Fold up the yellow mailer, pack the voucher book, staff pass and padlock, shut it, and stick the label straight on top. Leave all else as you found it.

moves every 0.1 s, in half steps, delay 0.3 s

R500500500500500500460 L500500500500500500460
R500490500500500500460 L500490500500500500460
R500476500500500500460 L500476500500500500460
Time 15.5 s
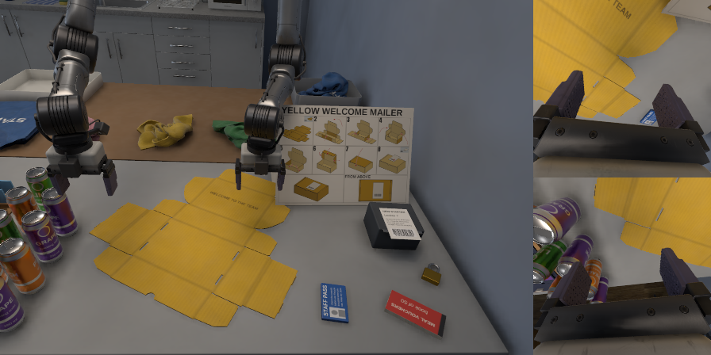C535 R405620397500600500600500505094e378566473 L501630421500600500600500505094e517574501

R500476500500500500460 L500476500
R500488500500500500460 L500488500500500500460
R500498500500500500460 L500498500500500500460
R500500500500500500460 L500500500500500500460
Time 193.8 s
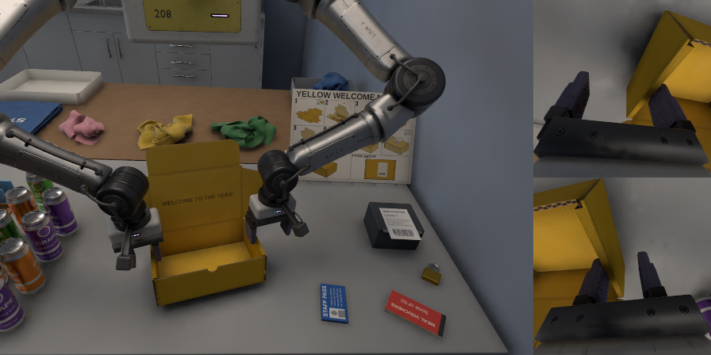C535 R441646371506600500406506466041e367561382 L507646394495600500409496460081e577560417

R494528501499500504500 L503516502500500497500
R497520500500498510500 L500512500500504493500
R502506501501496516500 L497502498501506488500
R509496501501496513500 L492496494500504490500
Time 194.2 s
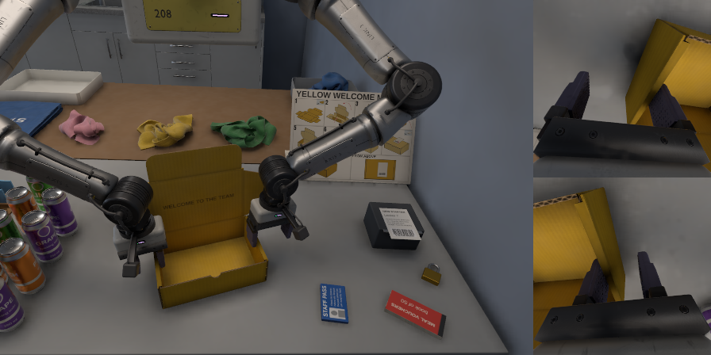C535 R442652372506600500406506465041e369564383 L508650394496600500408496460081e576562418

R515488503 L487490493
R509472504 L492480497
R503452502 L496468499
R500442500 L501458498
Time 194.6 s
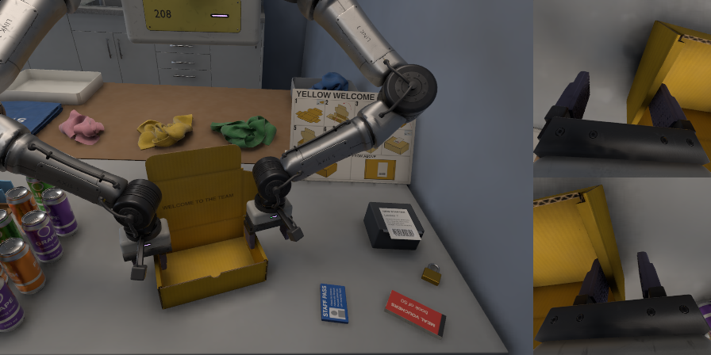C535 R443652372499600500407499463040e374564381 L507649394502600500407501462080e573562415

R501446498 L498454499
R502468501 L500468500
R500488500
hold
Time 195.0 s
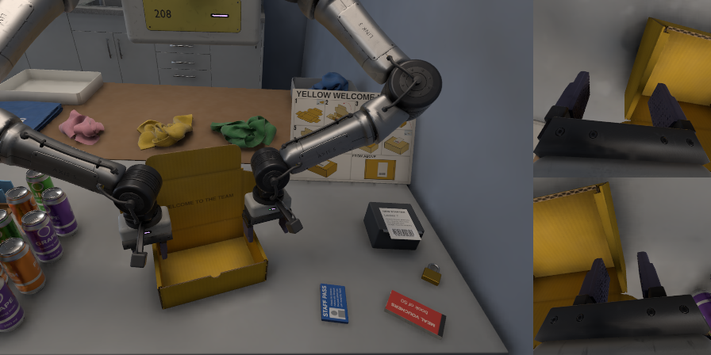C535 R444641372499600500407499463040e371560379 L506641393502600499407501463080e575558415

hold
hold
hold
hold
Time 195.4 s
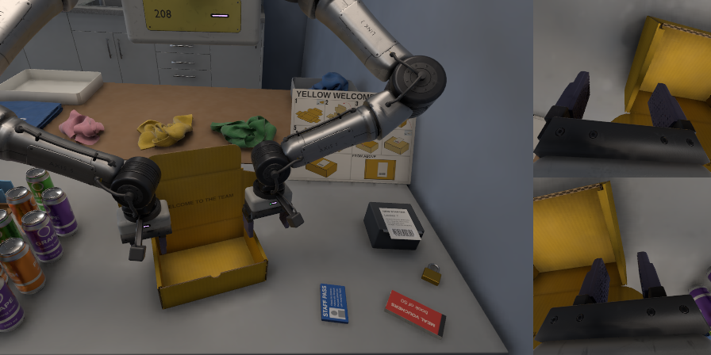C535 R444640372499600500407499463040e370559379 L506640394502600500407501462080e576558415

L501500498
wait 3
R455488477 L544508480500490500500e520484510
R409476459 L591518459500480500500
R387468459500502497500 L614522447500474500500
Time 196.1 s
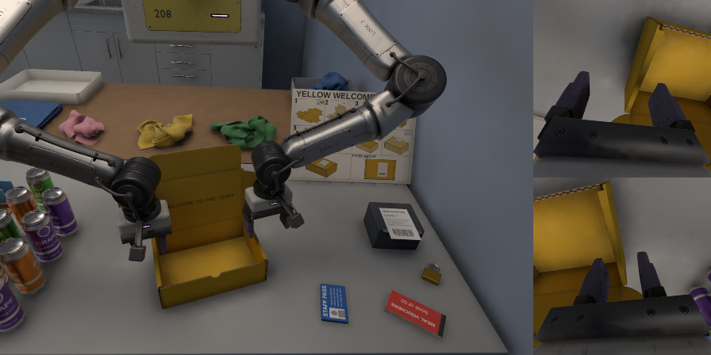C535 R444640372499600500407499463040e371559379 L506640393502600500407501462080e576557414

R397470486503506495500 L612520447499476502500
R413476529513514485500 L614520451499476502500
R427476568524524473500 L615520449500474500500
R438478601529528467500e397474579 L612522450500474500500
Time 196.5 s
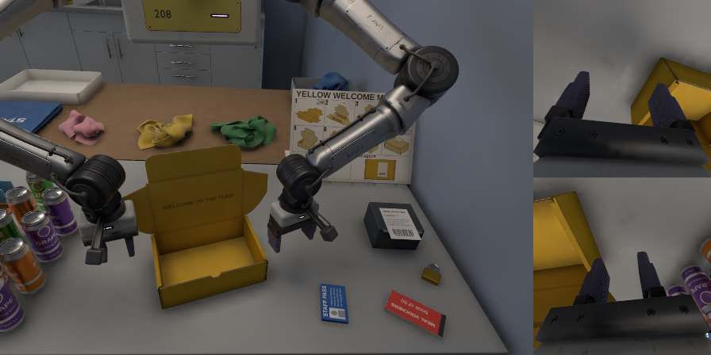C535 R427635366500600500407500464040e358553381 L523643385501600500413501450080e582554419

R449478619530530465500e405472585 L611522451500476500500
R469482626532530466500 L614520451500476500500
R489484625532530466500 L616520448500474500500
R518488619529528467500 L613520448500474500500
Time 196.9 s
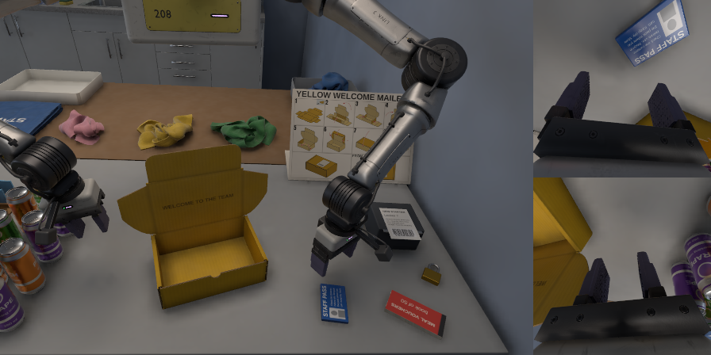C535 R412630381519597515404522481040e337547394 L546648375501600500423501436080e587551424

R539490617528528468500 L613520448497474500500
R565494615527526470500 L612520450498476499500
R579496613525526471500 L605520452498476499500
R587496612524526470500 L567512469
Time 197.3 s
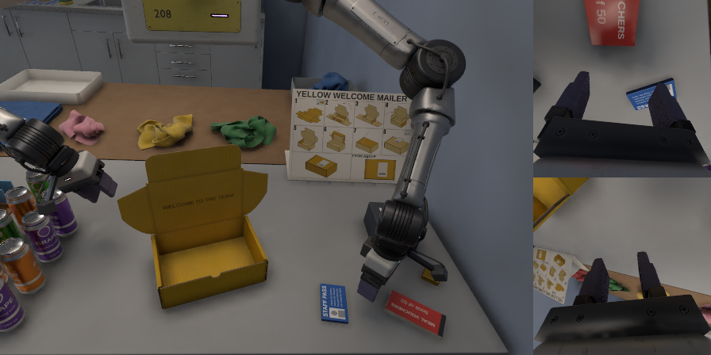C535 R412627406546585527411545508040e324544410 L570652364500600501436501423080e587552424

R589496610525526469500 L525506489500494500500
R589498613527526470500
R589498610525526471500
R589496606524526470500
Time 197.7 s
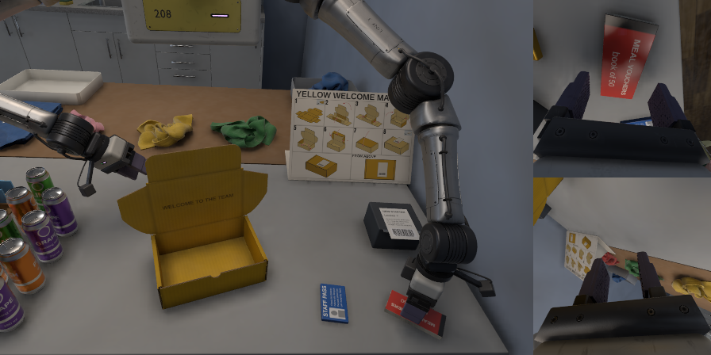C535 R430626432570565530429560536040e326557417 L588655357499600500447500415080e581558420

R590496601524526470500
R596498593521524474500
R600500587519520477500
R609502578516516482500
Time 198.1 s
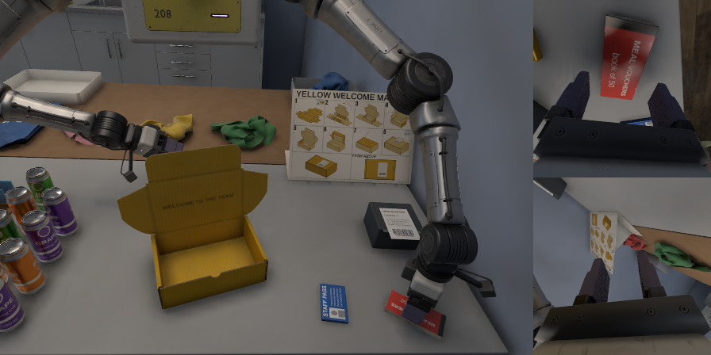C535 R446625451585547526447564556040e331571428 L587655357500600500447500415080e581558420

R612504570514514483500
R616504565513514485500
R615504563513514485500
R617502564513514485500
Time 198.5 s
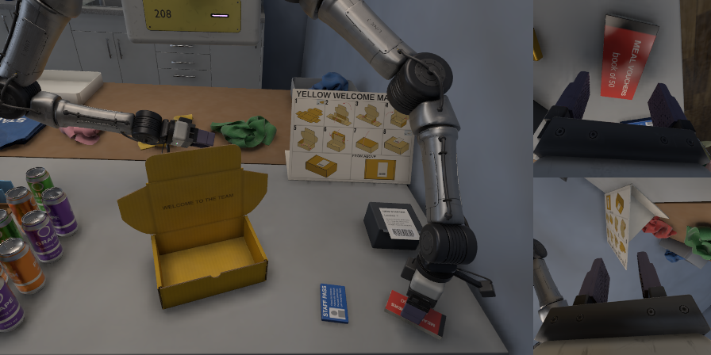C535 R467625468594530519466563570040e343588450 L587655357500600500447500415080e581558420

R615502563512514484500
R615504563513514485500
R613504561512514487500
R615504563513514485500e621514544
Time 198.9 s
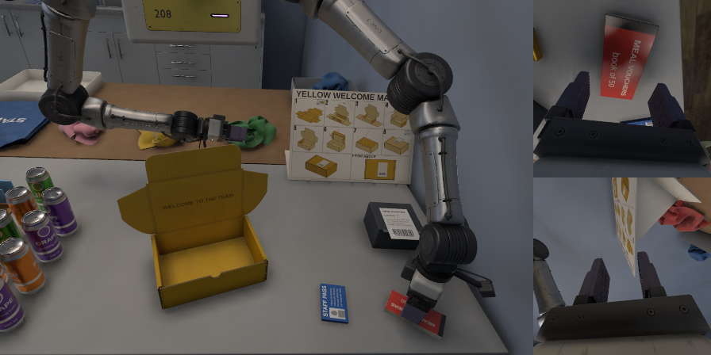C535 R491626481598517512481559579040e364600467 L587655357500600500447500415080e581558420

R607502560512512487500e617508529
R569502534507508493500
R525502513
R497504500500500500500
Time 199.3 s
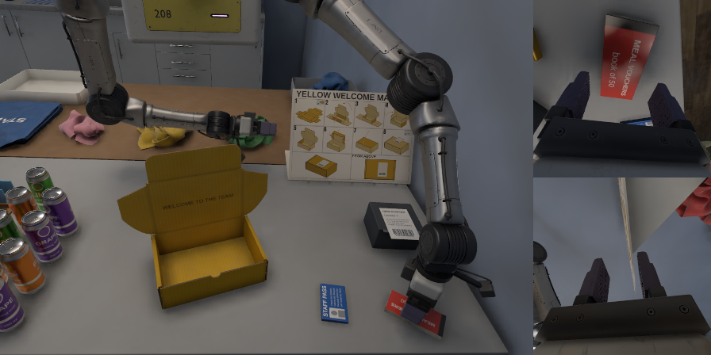C535 R515627494600505503495552585040e387604479 L587655357500600500447500415080e581558420

hold
hold
hold
hold
